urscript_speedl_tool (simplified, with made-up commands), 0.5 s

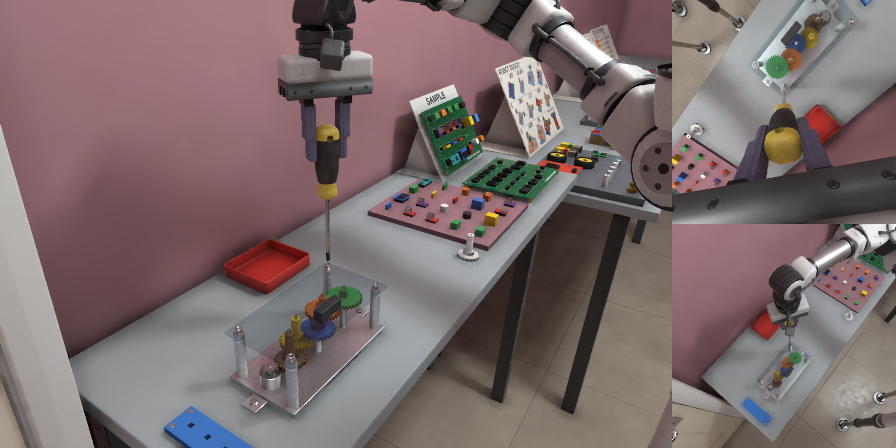R -12 213 654, 1 100 -1, -94 1 -34, 31. Base. Camera 1275, 0 44 90, 100 -1 0

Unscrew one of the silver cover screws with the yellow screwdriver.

speedl(in_tool([-0.001, 0.000, 0.016, -0.01, 0.01, -0.23]), a=5)
rq_move(205)
set_base([0.000, 0.000, 0.000])
